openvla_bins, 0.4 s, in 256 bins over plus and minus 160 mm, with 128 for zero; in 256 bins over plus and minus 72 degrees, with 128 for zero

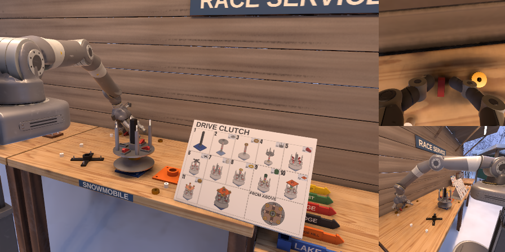R -388 32 1558, 16 81 56, 85 17 -49, 24, tips 0 -24 176, 30 123 159, 0 22 178, -30 124 157. Base. Camera 496, 5 -96 -27

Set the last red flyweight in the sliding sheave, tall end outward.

128 128 128 128 128 128 20 128 134 128 128 128 128 128 123 128 128 128 128 128 128 128
